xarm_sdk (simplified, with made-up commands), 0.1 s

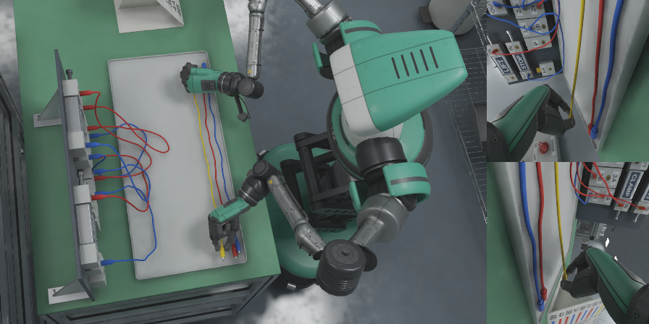R 501 -271 43, 20 -83 -53, 98 21 4, 0, tips 14 36 125, 16 58 126, 7 44 65, -10 42 58, -21 41 53. L 500 241 45, 14 84 -52, -99 15 -4, 0, tips 14 -36 125, 16 -58 126, 7 -44 66, -10 -42 59, -21 -41 53. Base. Camera 720 570 1592, -19 -33 -93, -97 20 13
right.set_servo_cartesian([500.6, -270.7, 43.2, 175.7, 58.0, 98.3])
right.set_gripper_position(1)
right.move_thumb(14.3, 36.1, 124.5)
right.move_index(15.7, 58.0, 126.2)
right.move_middle(6.8, 44.4, 65.2)
right.move_ring(-10.2, 41.9, 58.2)
right.move_little(-21.3, 41.2, 52.9)
left.set_servo_cartesian([499.7, 241.0, 44.8, -176.2, 58.3, -95.3])
left.set_gripper_position(1)
left.move_thumb(13.6, -35.7, 124.6)
left.move_index(15.7, -57.9, 126.3)
left.move_middle(6.5, -43.9, 65.9)
left.move_ring(-10.0, -41.8, 58.5)
left.move_little(-21.3, -40.8, 53.3)
base.move(0.0, 0.0, 0.0)

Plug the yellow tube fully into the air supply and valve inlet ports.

right.set_servo_cartesian([504.3, -275.2, 61.7, 175.6, 57.5, 104.2])
right.set_gripper_position(0)
right.move_thumb(15.3, 44.7, 121.9)
right.move_index(17.0, 48.7, 123.5)
right.move_middle(6.8, 44.1, 64.6)
right.move_ring(-10.7, 42.2, 57.2)
right.move_little(-21.5, 41.4, 52.2)
left.set_servo_cartesian([502.3, 253.7, 60.3, -175.2, 57.8, -99.4])
left.set_gripper_position(0)
left.move_thumb(14.9, -43.2, 122.6)
left.move_index(16.4, -50.5, 124.0)
left.move_middle(6.5, -43.9, 65.2)
left.move_ring(-10.1, -41.8, 58.4)
left.move_little(-21.2, -40.8, 53.0)
base.move(-0.2, 0.0, 0.0)
